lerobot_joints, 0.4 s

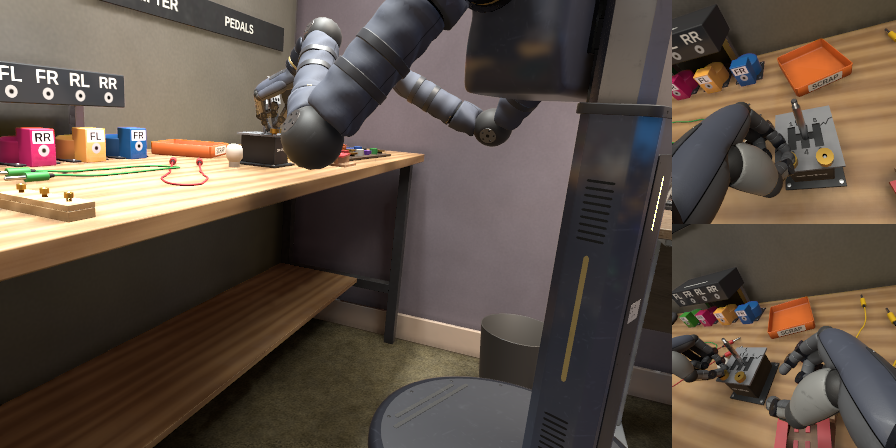R joints 39 14 -29 89 70 -66 28, 562 39 894, -33 75 -58, 91 41 1, 17, tips 15 25 125, 15 69 125, 6 44 74, -10 40 66, -21 39 60. L joints 23 27 -24 125 6 -102 77, 522 207 843, 23 -25 -94, -75 -66 -1, 0, tips 19 -47 117, 15 -63 126, 7 -43 70, -10 -40 62, -21 -39 56. Torso joints 609. Base. Camera -368 846 882, 71 -67 -22, -67 -74 7
{"right_j1.pos": 39.0, "right_j2.pos": 14.2, "right_j3.pos": -29.0, "right_j4.pos": 89.2, "right_j5.pos": 70.4, "right_j6.pos": -66.0, "right_j7.pos": 28.1, "right_grip.pos": 17, "right_thumb_x.pos": 14.7, "right_thumb_y.pos": 24.5, "right_thumb_z.pos": 124.6, "right_index_x.pos": 15.4, "right_index_y.pos": 68.8, "right_index_z.pos": 125.1, "right_middle_x.pos": 6.1, "right_middle_y.pos": 43.8, "right_middle_z.pos": 74.4, "right_ring_x.pos": -9.8, "right_ring_y.pos": 40.1, "right_ring_z.pos": 66.0, "right_little_x.pos": -21.3, "right_little_y.pos": 39.0, "right_little_z.pos": 59.5, "left_j1.pos": 22.7, "left_j2.pos": 27.1, "left_j3.pos": -24.4, "left_j4.pos": 124.6, "left_j5.pos": 6.2, "left_j6.pos": -102.4, "left_j7.pos": 76.8, "left_grip.pos": 0, "left_thumb_x.pos": 19.0, "left_thumb_y.pos": -46.8, "left_thumb_z.pos": 117.4, "left_index_x.pos": 15.4, "left_index_y.pos": -63.0, "left_index_z.pos": 125.8, "left_middle_x.pos": 6.6, "left_middle_y.pos": -43.4, "left_middle_z.pos": 70.4, "left_ring_x.pos": -9.8, "left_ring_y.pos": -40.4, "left_ring_z.pos": 62.5, "left_little_x.pos": -21.1, "left_little_y.pos": -39.3, "left_little_z.pos": 56.3, "t1.pos": 608.9, "forward.pos": 0.0, "left.pos": 0.0, "turn_left.pos": 0.0}

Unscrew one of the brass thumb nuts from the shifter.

{"right_j1.pos": 39.2, "right_j2.pos": 14.1, "right_j3.pos": -29.0, "right_j4.pos": 88.8, "right_j5.pos": 70.5, "right_j6.pos": -66.0, "right_j7.pos": 27.9, "right_grip.pos": 17, "right_thumb_x.pos": 14.7, "right_thumb_y.pos": 24.5, "right_thumb_z.pos": 124.6, "right_index_x.pos": 14.5, "right_index_y.pos": 69.2, "right_index_z.pos": 125.6, "right_middle_x.pos": 6.0, "right_middle_y.pos": 43.7, "right_middle_z.pos": 74.4, "right_ring_x.pos": -9.9, "right_ring_y.pos": 40.2, "right_ring_z.pos": 65.7, "right_little_x.pos": -21.5, "right_little_y.pos": 39.0, "right_little_z.pos": 59.8, "left_j1.pos": 22.0, "left_j2.pos": 26.8, "left_j3.pos": -25.1, "left_j4.pos": 123.7, "left_j5.pos": 6.2, "left_j6.pos": -101.8, "left_j7.pos": 76.8, "left_grip.pos": 0, "left_thumb_x.pos": 18.9, "left_thumb_y.pos": -45.6, "left_thumb_z.pos": 117.5, "left_index_x.pos": 15.6, "left_index_y.pos": -63.8, "left_index_z.pos": 125.9, "left_middle_x.pos": 6.6, "left_middle_y.pos": -43.4, "left_middle_z.pos": 71.0, "left_ring_x.pos": -9.8, "left_ring_y.pos": -41.0, "left_ring_z.pos": 62.4, "left_little_x.pos": -20.7, "left_little_y.pos": -39.3, "left_little_z.pos": 56.2, "t1.pos": 608.3, "forward.pos": 0.0, "left.pos": 0.0, "turn_left.pos": 0.0}
